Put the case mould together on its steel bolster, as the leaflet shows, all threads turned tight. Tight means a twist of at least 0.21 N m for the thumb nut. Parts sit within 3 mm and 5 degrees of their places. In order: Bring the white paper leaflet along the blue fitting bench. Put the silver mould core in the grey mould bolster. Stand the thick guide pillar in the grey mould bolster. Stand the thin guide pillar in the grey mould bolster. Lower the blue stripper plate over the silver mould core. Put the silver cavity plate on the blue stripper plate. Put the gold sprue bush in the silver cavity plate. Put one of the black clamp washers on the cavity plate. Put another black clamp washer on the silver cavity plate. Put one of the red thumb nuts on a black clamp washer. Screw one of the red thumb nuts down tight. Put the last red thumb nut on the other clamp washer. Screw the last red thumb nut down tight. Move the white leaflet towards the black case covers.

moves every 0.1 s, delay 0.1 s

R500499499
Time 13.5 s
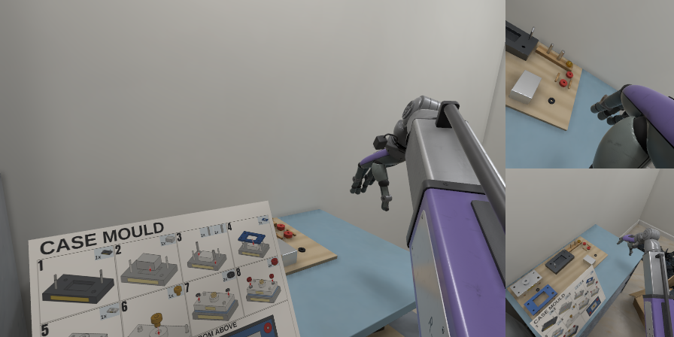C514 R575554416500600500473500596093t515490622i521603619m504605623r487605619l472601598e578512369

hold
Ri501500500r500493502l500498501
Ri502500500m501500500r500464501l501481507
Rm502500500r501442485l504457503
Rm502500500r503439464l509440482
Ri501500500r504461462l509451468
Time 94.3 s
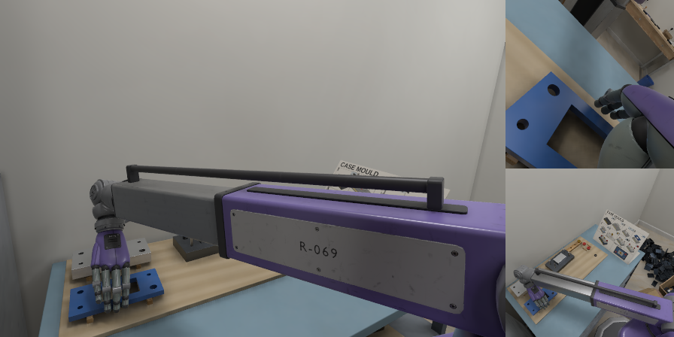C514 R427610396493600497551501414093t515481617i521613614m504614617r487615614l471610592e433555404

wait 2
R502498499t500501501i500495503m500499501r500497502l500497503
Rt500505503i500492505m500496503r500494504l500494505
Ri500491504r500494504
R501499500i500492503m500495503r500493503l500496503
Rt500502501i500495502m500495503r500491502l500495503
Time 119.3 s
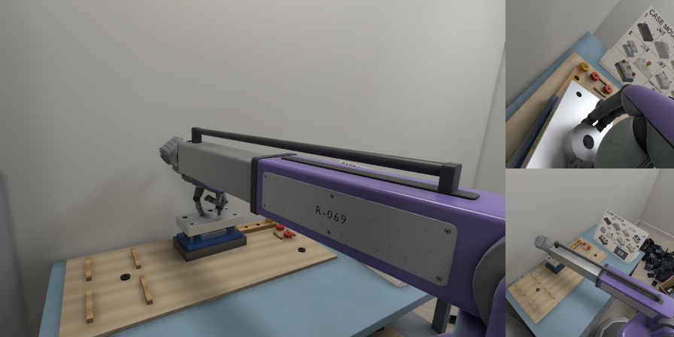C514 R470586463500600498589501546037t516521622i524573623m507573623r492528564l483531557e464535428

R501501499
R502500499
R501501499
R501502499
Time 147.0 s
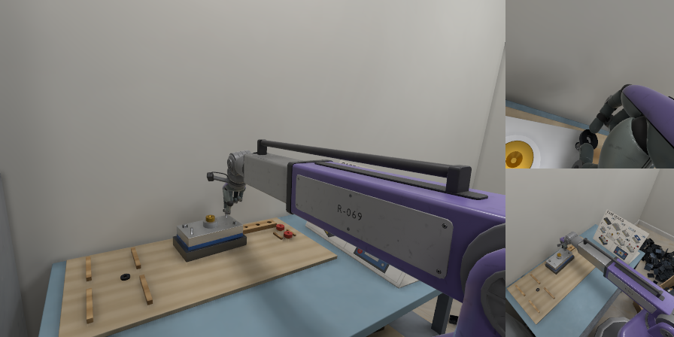C514 R482593479493600499482499598001t518531604i518563605m507532570r492529564l483531557e506541430

R501504500
R501504500
R501504499
R501504499
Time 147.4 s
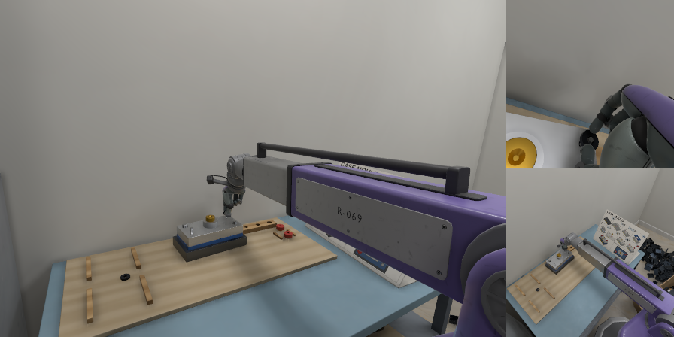C514 R482595479493600499482499598001t516531605i518563605m507532570r492529564l483531557e506543430

R501504499
R502504499
R502504499
R501504499
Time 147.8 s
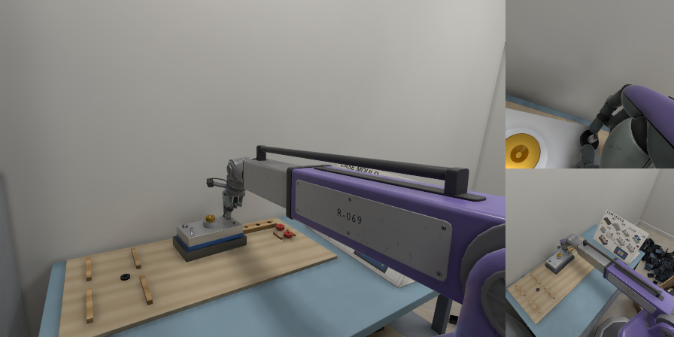C514 R482597479493600499482499598001t516531605i518563605m507532570r492529564l483531557e506545430

R501503499
Rt501507496
hold
hold
Rt501504498i501495497r500500499
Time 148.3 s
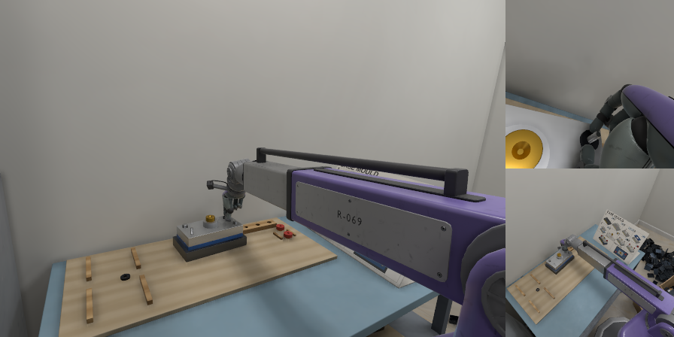C514 R482599479493600500482499598001t516531605i518563604m507532570r492529564l483531557e506546430

R501499500t499500500i500501500r500500499
Rt500499500r499500500
Rr499500500
Rt500498500i500502501r500501500
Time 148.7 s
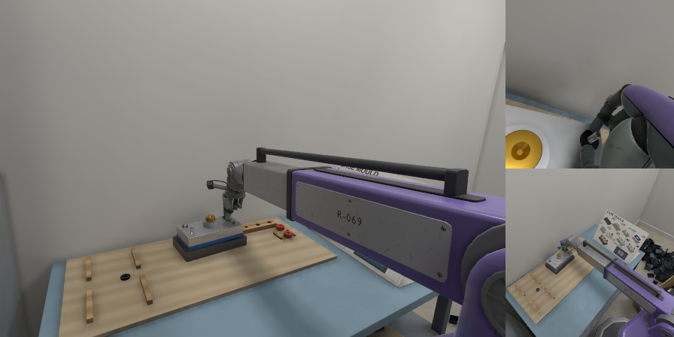C514 R482599479493600499482499598003t516530605i518563604m507532570r492529565l482531557e506546430

Rt500498500r500500499
Rt500495500i499506501m500500501r500500501l500500501
Rt500495500i498508501m500501508r500501506l500500502
Rt501497499m500501511r500501507l500500509
R501498499t501500499i500501500m500503512r500502509l500501507
R501491498t500498500i500501500m500503509r499502507l500501507
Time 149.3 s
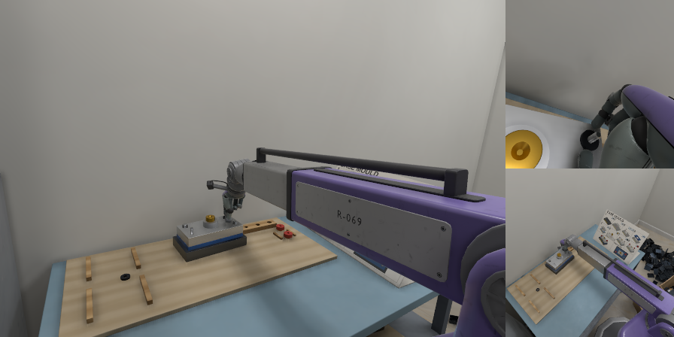C514 R482599479493600499482499598012t516525605i517571606m507533576r492529569l482531560e506546430

R500481498t500498500m500503506r499501503l500501502
R493474490r500501503l500501506
R483473480r500500502
R473479470500499499500m500500501
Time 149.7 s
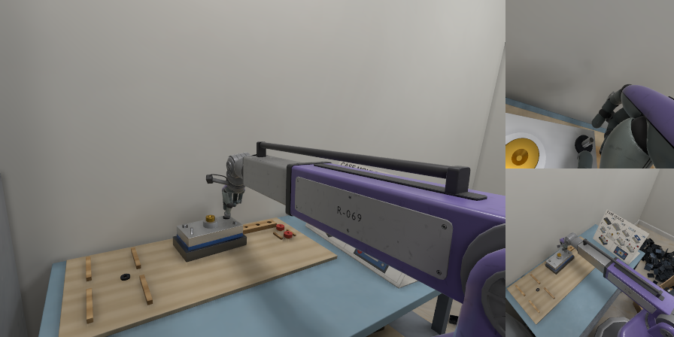C514 R481593478493600499482499598016t517523604i517572606m507536585r491531576l482532567e505541429

R467490464
R464497461500500499500
R464500460500500499500
R464499460500499499500
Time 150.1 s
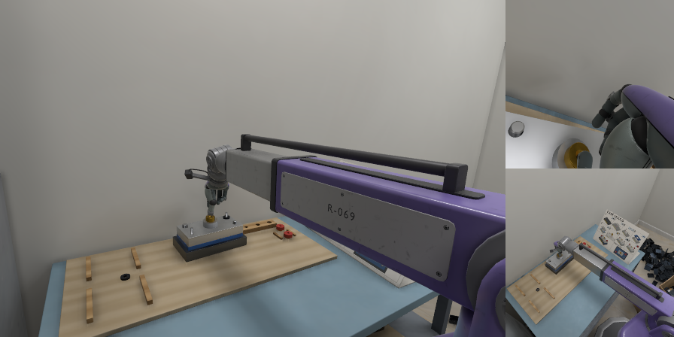C514 R468588464494600500481499598016t517523604i517572606m507536586r491531578l482532570e493537416

R464499461500499499500
R465499461
R465499461499500499500
R464499461499500498500
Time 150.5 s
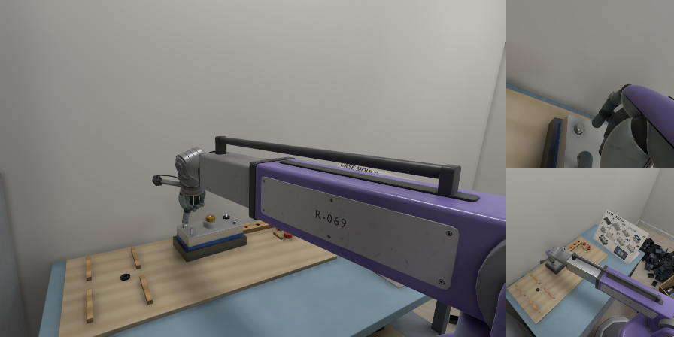C514 R452588447496600500481499598016t517523604i517572606m507536586r491531578l482532570e480537402

R464499460
R465499461500499499500
R464499461
R465503462500499499500
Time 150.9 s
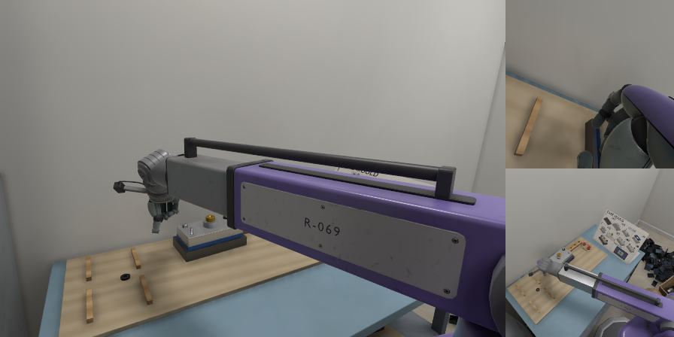C514 R437588431498600500480500598016t517523604i517572606m507536586r491531578l482532570e466537388

R467510464
R475524472
R487538484
R496541494499500500500
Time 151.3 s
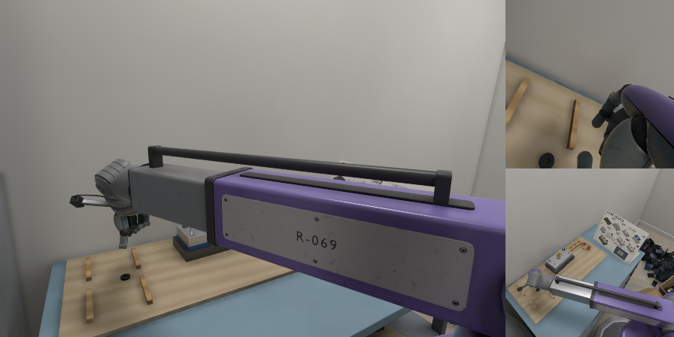C514 R423593417500600501480499598016t517523604i517572606m507536586r491531578l482532570e454541376

R500535498
R501521500
R501508500
hold
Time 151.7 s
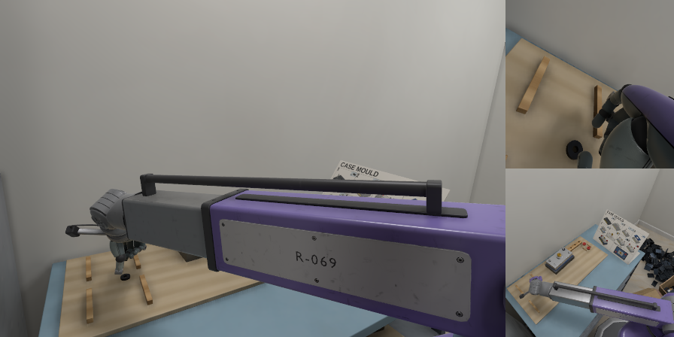C514 R422608415500600500480500598016t517523604i517572606m507536586r491531578l482532570e452553375

hold
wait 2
R502499500
hold
hold
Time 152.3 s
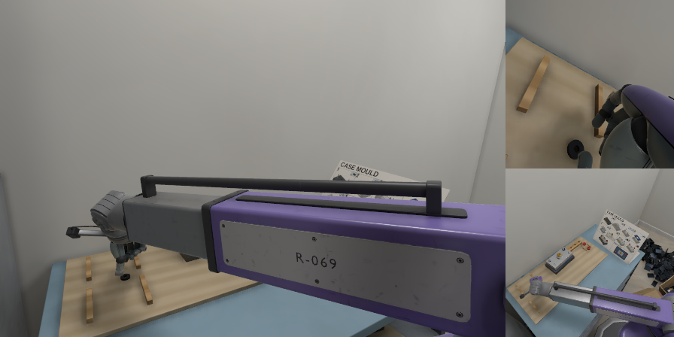C514 R422608415500600500480500598016t517523604i517572606m507536586r491531578l482532570e452553375

hold
R501507500
R502514500
R502516500
R502513500
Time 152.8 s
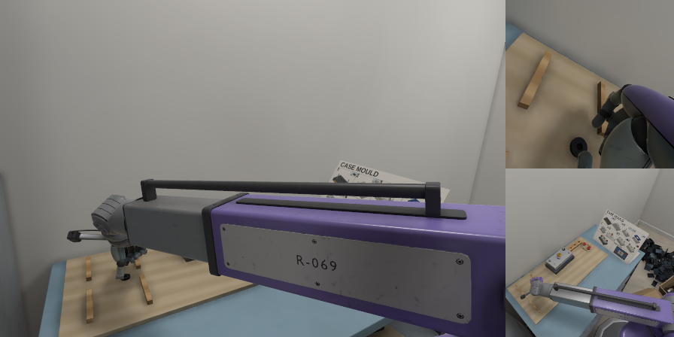C514 R422611415500600500480500598016t517523604i517572606m507536586r491531578l482532570e452556376

R502510499
R501507499
hold
hold
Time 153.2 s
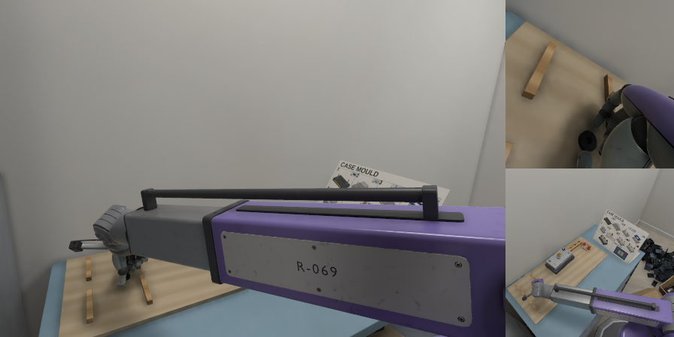C514 R422616415500600500480500598016t517523604i517572606m507536586r491531578l482532570e453560375

R501499500
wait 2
Rt500503500i500496500
Rt501505500i501495500
Ri501495500
Ri501495499
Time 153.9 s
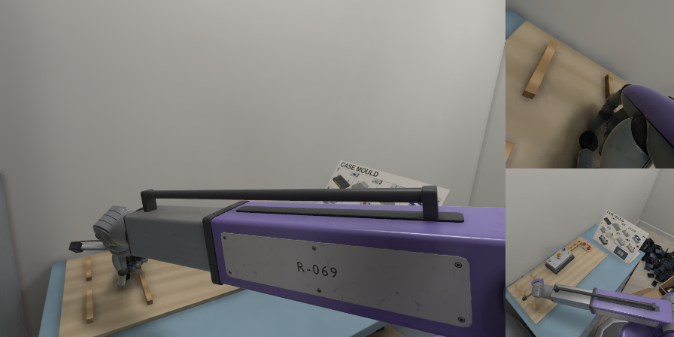C514 R422616415500600500480500598011t517526604i518568605m507536586r491531578l482532570e453561376

Rt500502500i500495499
Rt500502500i501495499
Rt500503500i501495499
Rt500499500i500499500
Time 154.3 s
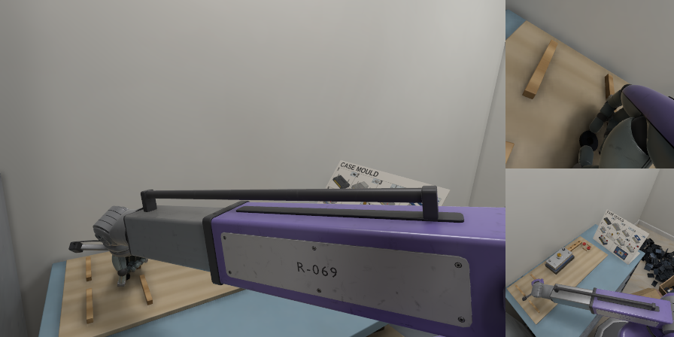C514 R422616415500600500480500598006t518529604i518563605m507536586r491531578l482532570e453561376

Rt500503498i500497498m500500499r500500498l501500499
R501500500m500499496r500499496l501500497
Rt500504498i501496498m500498496l501499497
Rt500504498i501496499m500498496r500499496l501499497
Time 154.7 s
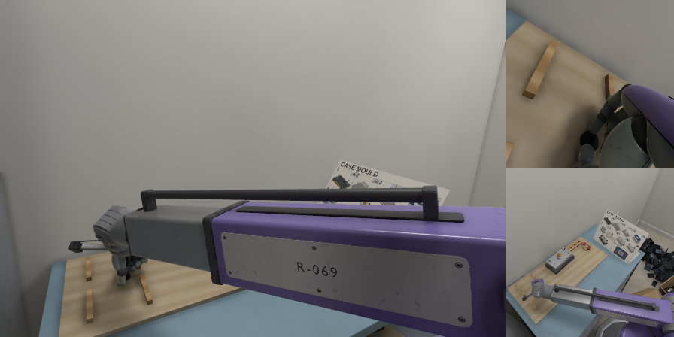C514 R422616415500600500480500598003t518530604i519561603m507536584r491531576l482532568e453561376

Rt500505498i501495499m500498496r500499496l501500497
Ri501494498m500499496r500499496l501500497
Rt500505497i501493497m500499496r500499496l501500497
Rt500506496m500499496r500499496l501500497
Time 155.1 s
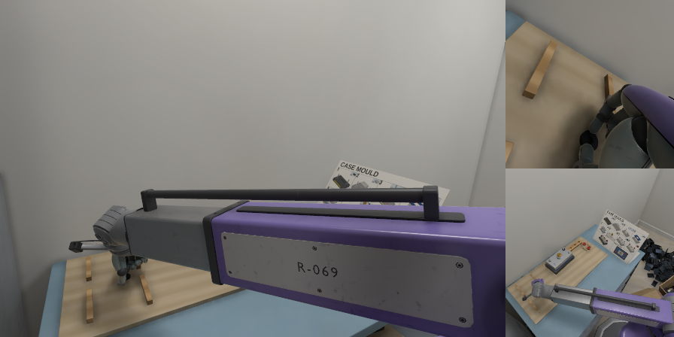C514 R422616415500600500480500598001t518531605i519562604m507533579r492529572l483531564e453561375

Rt500507496i501492496m500499496r500499496l501500497
hold
R501497500t500508495i501490495m500500496r500500496l501500497
R501493500
R501488500i502490495m500500496r500500496l501500498
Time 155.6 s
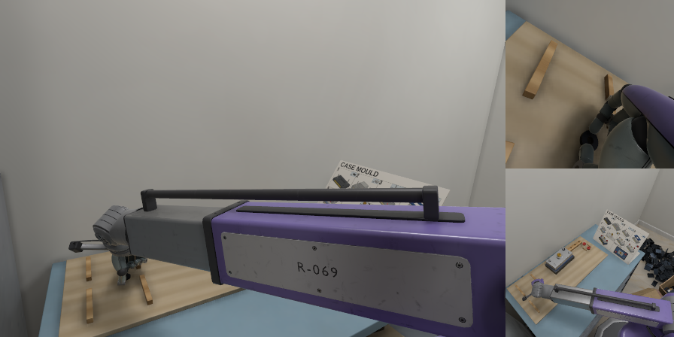C514 R422616415500600500480500598001t518531605i518562604m507533574r492529568l483531560e453560375

R501483500
R501475500
R502467501m500500499r500500497l500500499
R507458505
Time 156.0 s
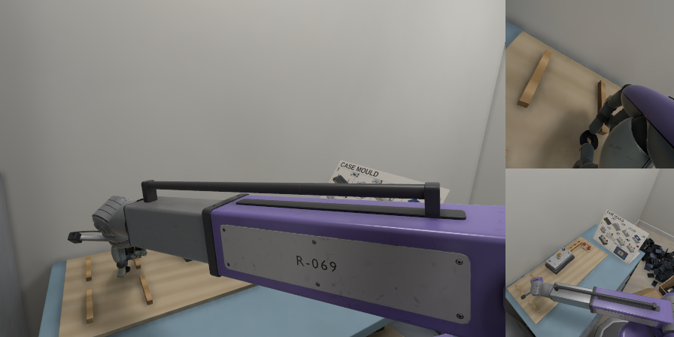C514 R422609415500600500480500598001t518532605i518562605m507533571r492528565l483531558e453555375

R515455511
R527463520500500501500
R536477528499500502500
R542489533499500503500
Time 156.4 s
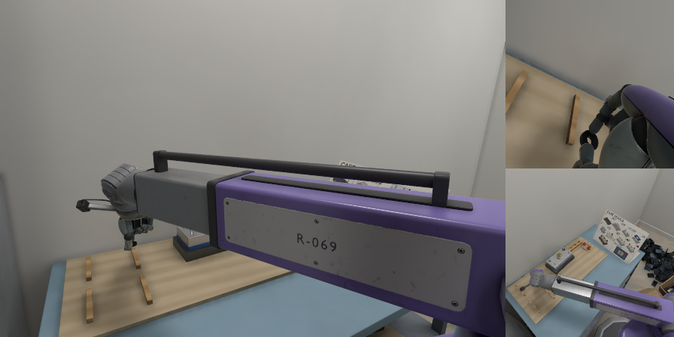C514 R428593420499600500480500598001t518532605i518562605m507533570r492528564l483531556e458541379

R544496535
R545499535500500502500
R543499534500500502500
R542499533500500502500
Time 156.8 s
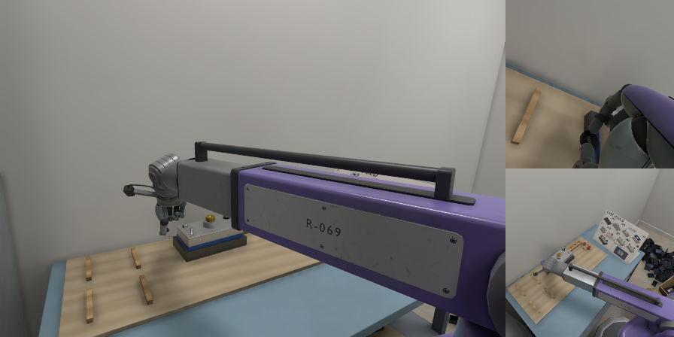C514 R446590434496600498479501598001t518532605i518562605m507533570r492528564l483531556e475538391

R538499530499501502500
R529502522
R520504514500500501500
R510503507
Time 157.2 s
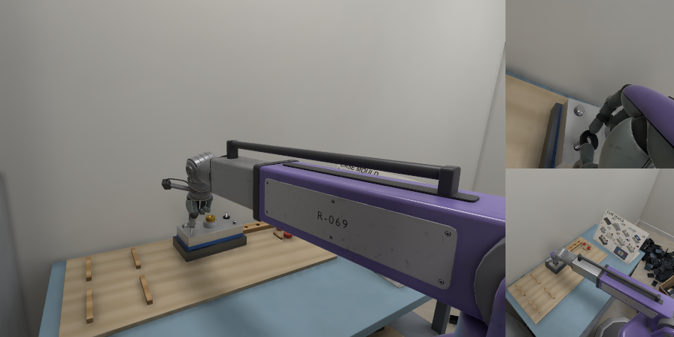C514 R460591446493600497480502598001t518532605i518562605m507533570r492528564l483531556e489539402

hold
hold
hold
R501499499
R499499498t500507496i502489493
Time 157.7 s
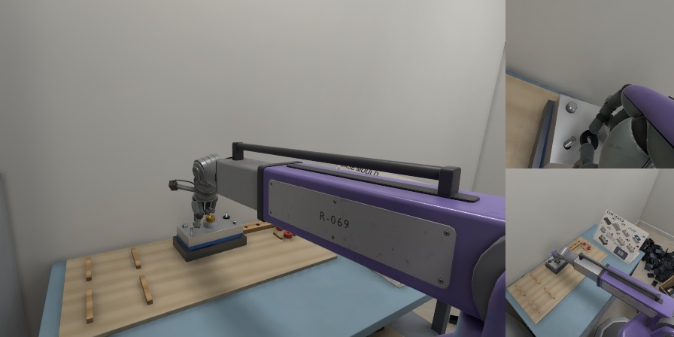C514 R463592448493600497479501598001t518532605i518562605m507533570r492528564l483531556e491540403

R497499497
R496499497
R497499497
R497499497
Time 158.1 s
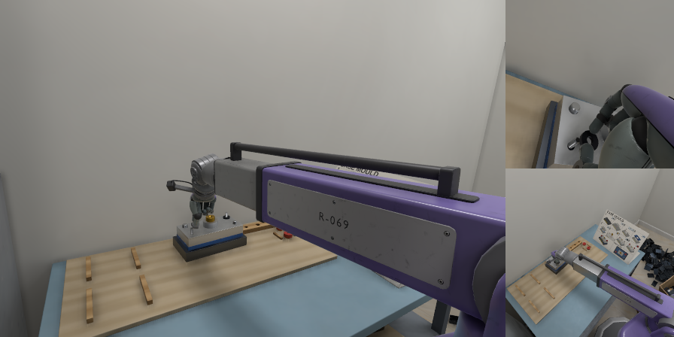C514 R461592448493600497479501598001t518532605i518562604m507533570r492528564l483531556e490540403

R497499497
R497499497
R498501498
R499503499
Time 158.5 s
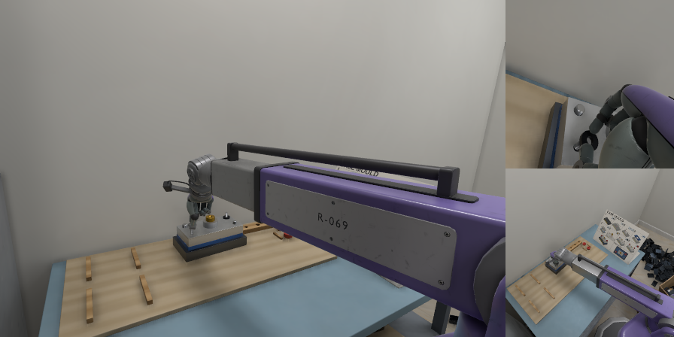C514 R459592446493600497479501598001t518532605i518562604m507533570r492528564l483531556e488540402

R500504500501500500500
R501504499
R502504499
R502504499
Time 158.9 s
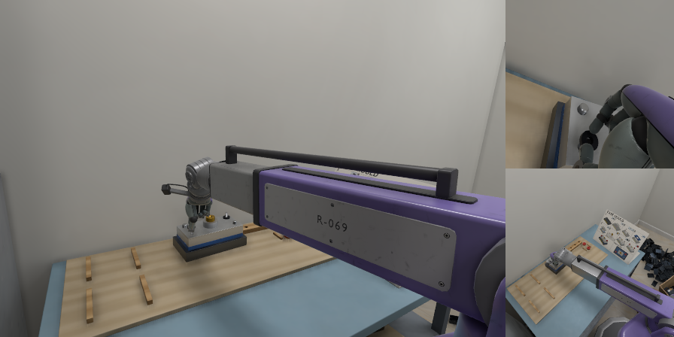C514 R459594446493600498479500598001t518532605i518562604m507533570r492528564l483531556e488542401

R501504499t500504497i502492496m500500499
R501504499t500502498i501495498
R501504499i501494497m500500501l501500501
R501504500r499501500l501500502
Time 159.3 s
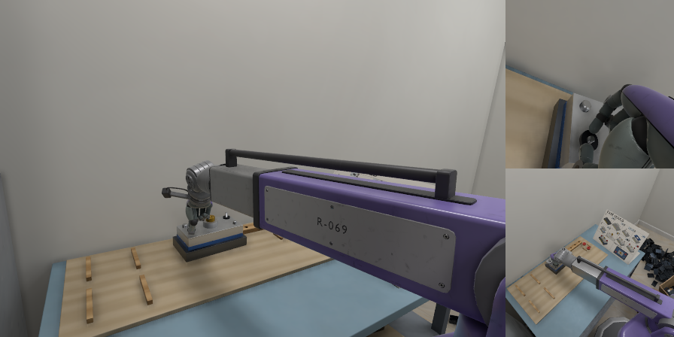C514 R459596446493600498479500598001t518532605i519562604m507533570r492528564l483531556e488544401

R501505500m500500502
R501505499
R501503499
hold
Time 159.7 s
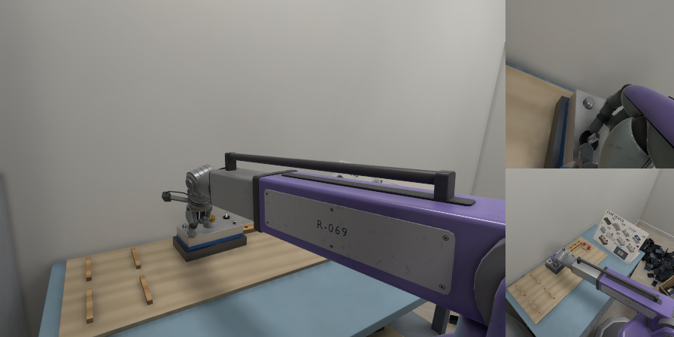C514 R459599446493600498479500598001t518532605i518562604m507533571r492529565l483531557e488546401

Rt499503498
Rt499504497i501492496m500500499r500500498l501500500
Rt500505497i502492496
Rt500504498i502493497
Rt500501499i501498499r499500500l500500501
R501498499t500499500i499500500m500500501r500500501
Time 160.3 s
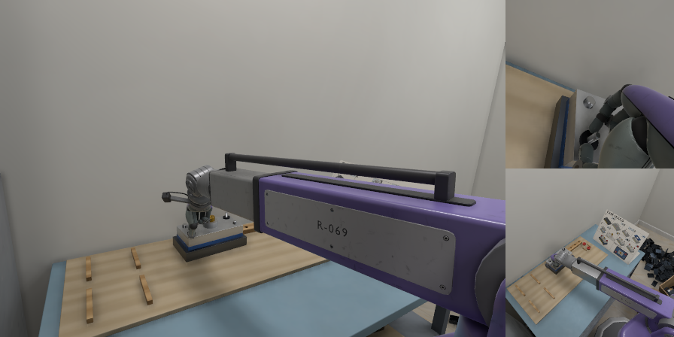C514 R459599446493600498479500598001t518532605i519562604m507533571r492529564l483531557e488546401

R501495499i499501500
R501491500t500498500i499501500
R502487500t500498500i500503500m500500503r500500502l500500502
R502483500t499495500i499506501m500501508r500500503
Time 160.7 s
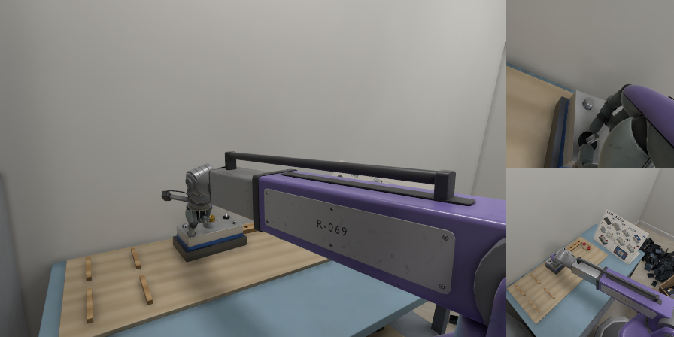C514 R459597446493600498479500598002t518531605i518563604m507532571r492529566l483531558e488544401

R501476499t499495501i499507501m500501506l500500505
R501471499t499496500m499503509r499502506l500501509
R501479499t500498499m499503508r499502508l500501509
Rt500500499m499502507
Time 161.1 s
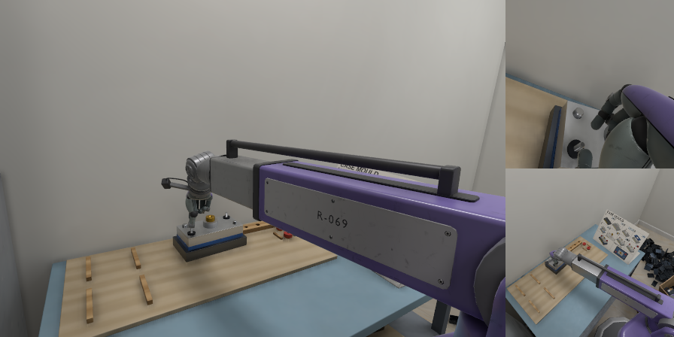C514 R459588446493600498479500598011t517525605i517570605m507534579r492529570l482531563e488537401

Rm500501503l500501504
Rm500501502r500501502
R501499500l500501502
Rt500499501i500501502m500501502
Rt501495506i499508509m499505508
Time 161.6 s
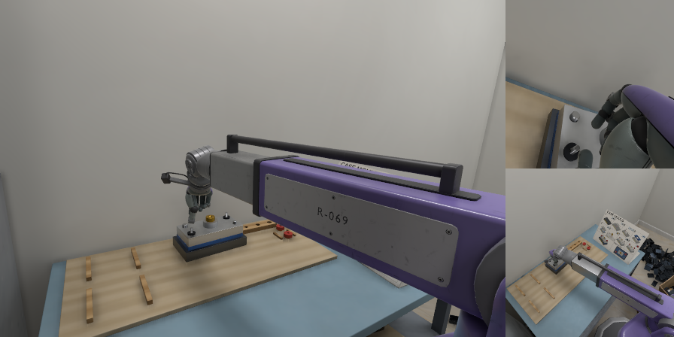C514 R459586446493600498479500598013t517525604i517570605m506536586r491531578l482532569e488535401

Rt501483515i501519514m498519527
Rt500473516i503528511m499547535
Rt497471511i506523505m501557527
Rt499482503i506513500m502544511
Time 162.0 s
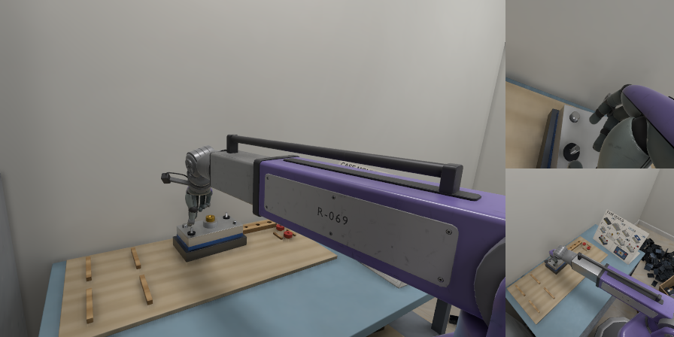C514 R459586446493600498479500598048t518510618i518589619m505555612r491532578l482532570e488535401

Rt500490500i504505499m502528500
Rt500496500
Rt498498500
R510495503500499500500t498505500i500497501m500494500
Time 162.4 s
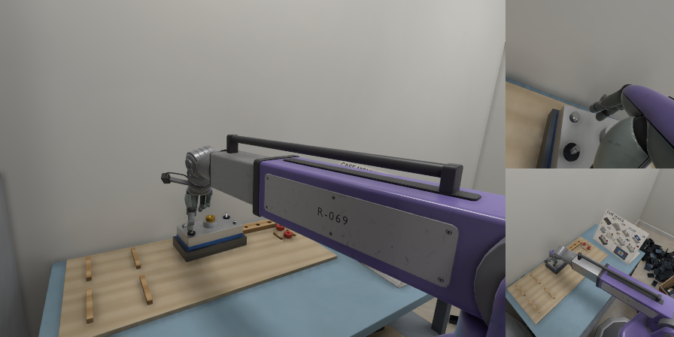C514 R459586446493600498479500598093t517490622i524603619m507603623r491532578l482532570e488535401

R524489510500497500500t499509500i500494502m500489500
R538488516500495499500t500512500i500491503m500487501
R546492520501494499500t500511500i500490503m500488500
R548497521501493499500t500511500i500489502m500489500
